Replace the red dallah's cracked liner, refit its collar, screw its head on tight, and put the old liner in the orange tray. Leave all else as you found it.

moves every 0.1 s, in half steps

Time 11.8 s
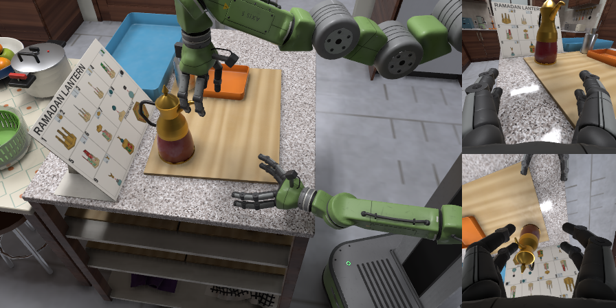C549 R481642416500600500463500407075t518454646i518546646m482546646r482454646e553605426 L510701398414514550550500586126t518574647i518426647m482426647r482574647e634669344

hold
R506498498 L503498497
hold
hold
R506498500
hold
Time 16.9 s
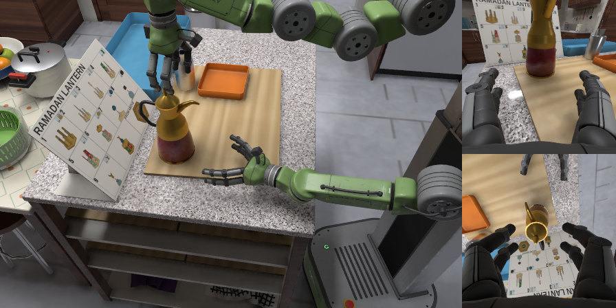C549 R461642435500600500462500407075t518454646i518546646m482546646r482454646e533606445 L489701417414514550550500586126t518574647i518426647m482426647r482574647e614669364

B503496500
B503496500
B503495500
B503496500
B503496500
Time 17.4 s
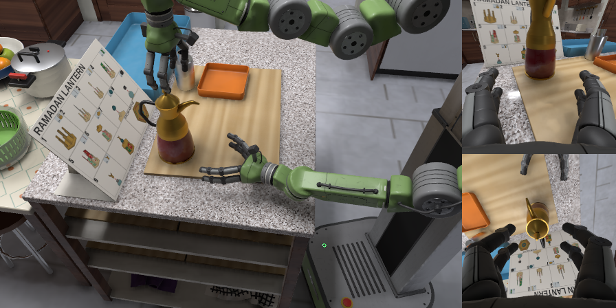C549 R459642437500600500462500407075t518454646i518546646m482546646r482454646e531606447 L487701419414514550550500586126t518574647i518426647m482426647r482574647e612669365

B503496500
B503495500
B503495500
B503496500
B503496500
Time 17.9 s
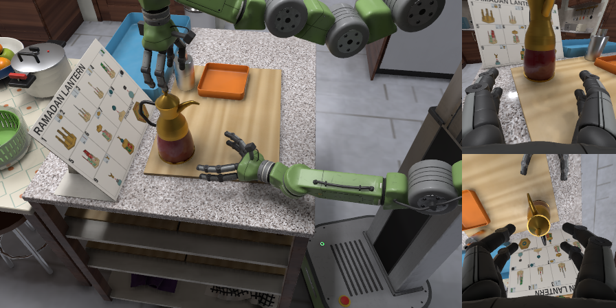C549 R457642439500600500462500407075t518454646i518546646m482546646r482454646e529606449 L485701421414514550550500586126t518574647i518426647m482426647r482574647e610669367

B503496499
B503496500
B502497500
B502498500
B502498500
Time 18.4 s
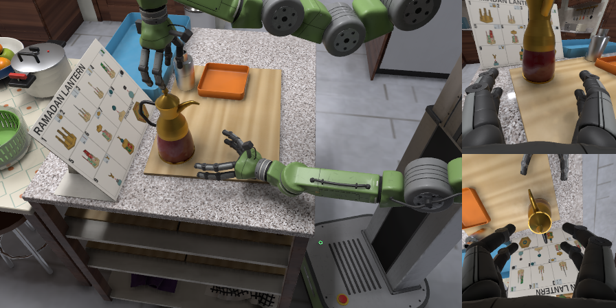C549 R455642441500600500462500407075t518454646i518546646m482546646r482454646e528606450 L484701423414514550550500586126t518574647i518426647m482426647r482574647e608669369

hold
B501498500
hold
hold
hold
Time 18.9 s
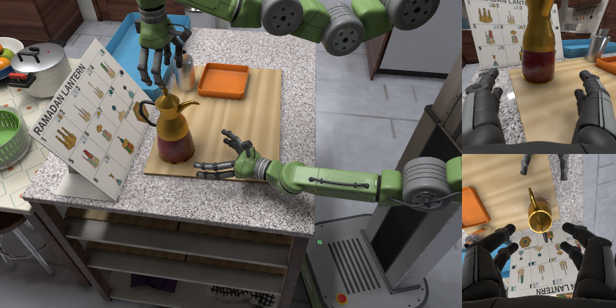C549 R455642441500600500462500407075t518454646i518546646m482546646r482454646e527606451 L483701423414514550550500586126t518574647i518426647m482426647r482574647e608669369

hold
hold
R501514497500498500500 L486506508
R497532499500496500500e496520500 L467516519e479504506
R494556500 L446524532
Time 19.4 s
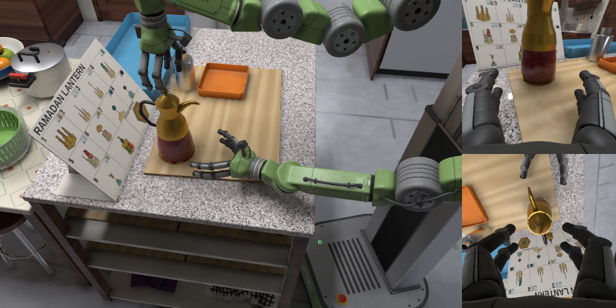C549 R454647441500600500464500407075t518454646i518546646m482546646r482454646e527608451 L479703426414513550550500586126t518574647i518426647m482426647r482574647e604671371

R494570500500498500500 L434526539
R498578501 L431518538
R502578499 L440512534
R506568500 L446506532
R506554500 L448502531
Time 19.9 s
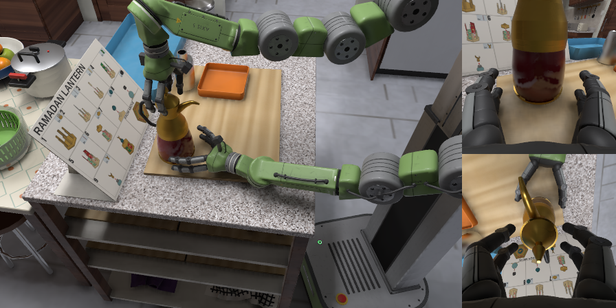C549 R453666441500600500464500407075t518454646i518546646m482546646r482454646e527623451 L462707435414513550551500586126t518574647i518426647m482426647r482574647e587674378

R506540500 L453500527
R504532499 L463500521
R504518499e504494500 L479500512
R504504499
R506496498
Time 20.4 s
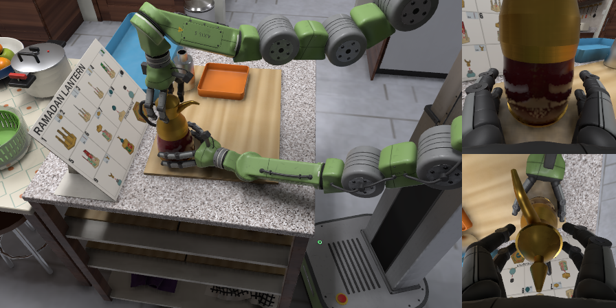C549 R453672441500600500464500407075t518454646i518546646m482546646r482454646e528626451 L455708440414513550550500586126t518574647i518426647m482426647r482574647e577673382

hold
hold
hold
Rt500506500i500494500m500494500r500506500 Lt500494500i500506500m500506500r500494500
Rt500512500i500489500m500489500r500511500 Lt500489500i500511500m500511500r500489500
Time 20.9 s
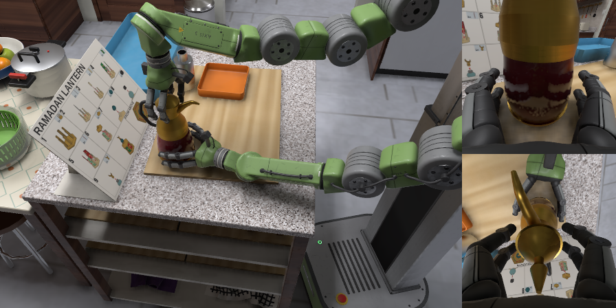C549 R453672441500600500464500407070t518458646i518543646m482543646r482457646e528626451 L455708440414514550550500586125t518570647i518430647m482430647r482570647e577673382

Rt500512500i500488500m500488500r500512500 Lt500489500i500512500m500512500r500488500
Rt500512500i500488500m500488500r500512500 Lt500491500i500511500m500511500r500489500
Rt500512500i500488500m500488500r500512500 Lt500494500i500511500r500489500
Rt500511500i500488500m500488500r500512500 Lt500495500i500499500m500498500r500501500
Rt500502499i500496499m500496499r500504499 Lt500501500i500502500m500502500r500498500
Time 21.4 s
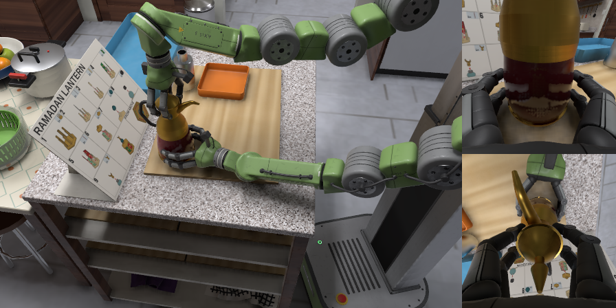C549 R453672441500600500464500407040t518472647i518529647m482528647r482473647e528626451 L455708440414514550550500586105t518559647i518438646m482437646r482561647e577673382

Rt500514495i500480493m500481493r500518494 Lt500493502i500523502m500524502r500478502
Rt500525489i500464484m500466484r500533485 Lt500478502i500545498m500546498r500457498
Rt500521492i500470488m500471488r500528489 Lt500466499i500557491m500557492r500444491
Rt500523491i500467486m500468486r500531487 Li500555492m500555492r500443491
Rt500525490i500463483m500464483r500534484
Rt499528488i500459479m500460480r500538481 Li500554492
hold
